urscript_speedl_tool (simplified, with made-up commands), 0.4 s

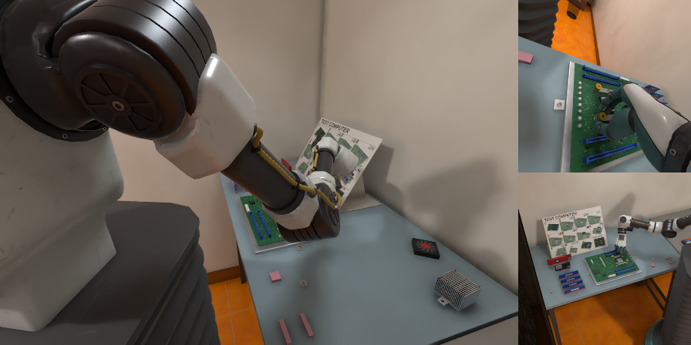R 112 453 652, -3 100 1, -97 -4 25, 21, tips 15 29 125, 24 65 125, 6 64 126, -10 40 66, -21 39 60. Base. Camera 510, -2 41 91, 100 6 0

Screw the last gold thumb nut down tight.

speedl(in_tool([0.000, 0.002, 0.000, 0.00, 0.00, 0.16]), a=5)
rq_move(255)
set_thumb([0.000, 0.010, 0.000])
set_index([0.000, -0.018, -0.002])
set_middle([0.000, -0.024, 0.000])
set_ring([0.000, 0.000, 0.000])
set_little([0.000, 0.000, 0.000])
set_base([0.000, 0.000, 0.000])
